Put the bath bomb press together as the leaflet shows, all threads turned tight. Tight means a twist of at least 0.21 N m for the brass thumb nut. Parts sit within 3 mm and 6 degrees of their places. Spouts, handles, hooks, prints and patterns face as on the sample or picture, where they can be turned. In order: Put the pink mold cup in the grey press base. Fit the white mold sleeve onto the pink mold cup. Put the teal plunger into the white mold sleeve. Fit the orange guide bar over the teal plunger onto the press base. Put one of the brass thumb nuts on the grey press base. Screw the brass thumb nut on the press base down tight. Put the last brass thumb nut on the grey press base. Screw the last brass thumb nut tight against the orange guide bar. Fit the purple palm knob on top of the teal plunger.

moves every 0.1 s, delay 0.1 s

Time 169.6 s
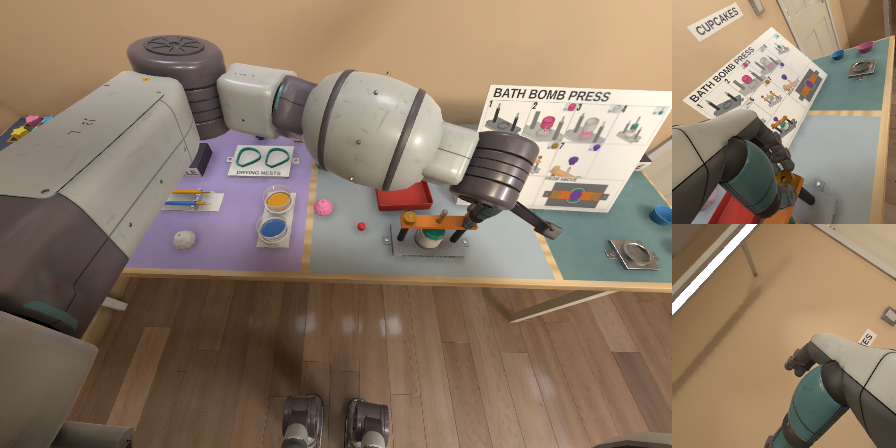C558 R617484327426496568567481572119t521486652i530630654m506630655e652600233 L577615327503600502431504427019t521464653i533427654m508424655e446553340 E504559

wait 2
L500499500t500493499i499504499m500504499
L500500500t499500500i500501500m500501500
Lt500501500i500499500m500499500
hold
Lt500500499i500499500m500499500
Lt500501500i500499500m500499500
Lt500505500i500494500m500494500
Lt500508500i500487499m500490499
L498501499499500502500t500505500i500489500
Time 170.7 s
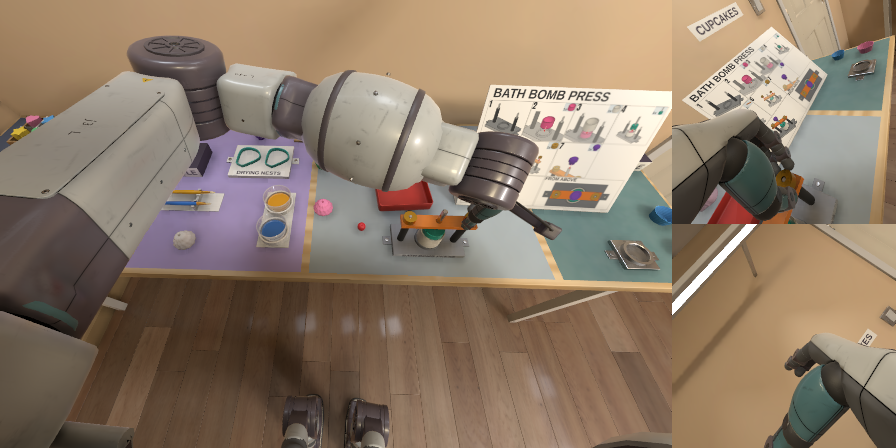C558 R617484327426496568567481572119t521486652i530630654m506630655e652600233 L577615327503600502432504427028t521469653i534422654m508419655e446553340 E504559

L497501499498500503500t500501500i500494500m501496500
L501500502498500503500t500497500m501500500
L505499507i500501500
L502499515
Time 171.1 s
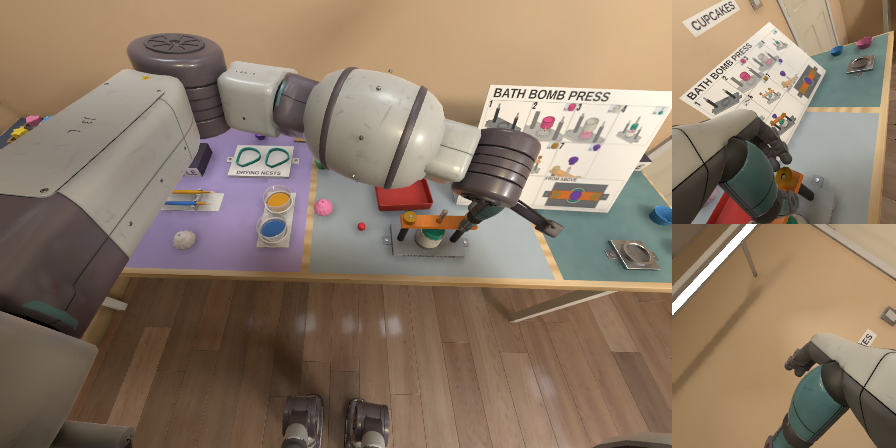C558 R617484327426496568567481572119t521486652i530630654m506630655e652600233 L577615327500600500431500427038t521471653i534413654m509413654e448551341 E504559

L498500522
L503500524e498498500
L513501521t500494499e509498500
L522500510e518499500
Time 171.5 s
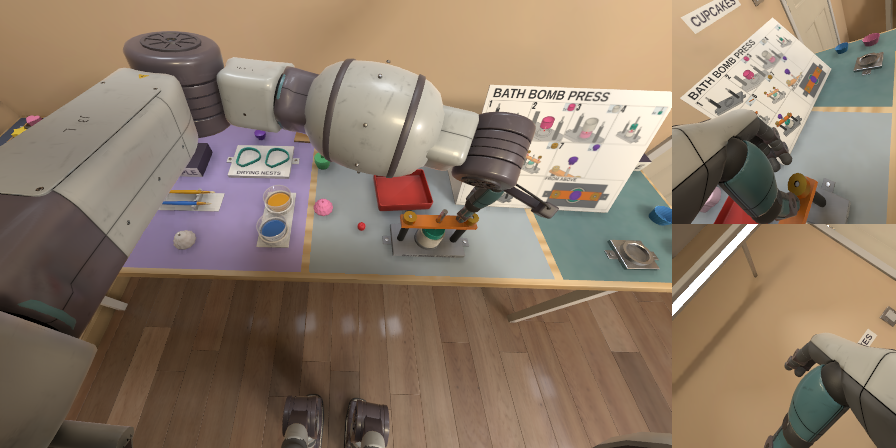C558 R617484327426496568567481572119t521486652i530630654m506630655e653600233 L578615335500600500431500427041t519475654i534414654m509413654e448551341 E504559

L525501498t504493499e523501499
L521500485t506494500e521502499
L511500476e515503499
L497501474t506502501e503503500
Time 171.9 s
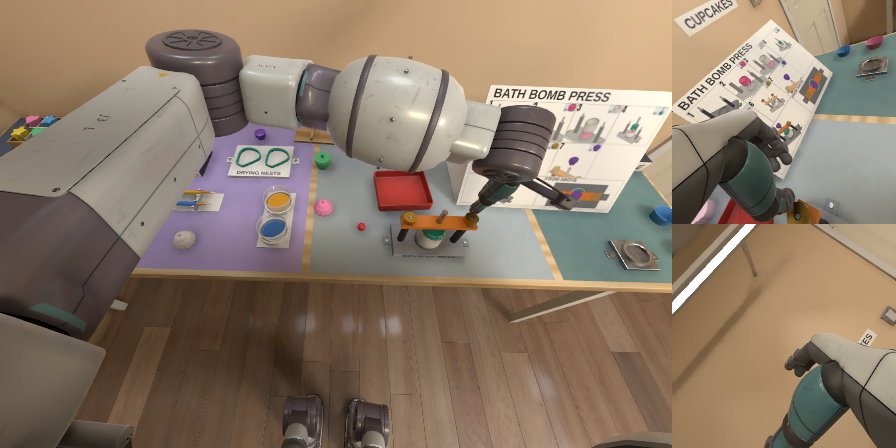C558 R617484327426496568567481572119t521486652i530630654m506630655e652600233 L586615334499600500431499427030t520464652i534414654m509413654e455551340 E504559

L486501480t504505501e492502500
L478501491t501507501e482501501
L476501502t498508501e476499501
L480501514t495507501e477498501
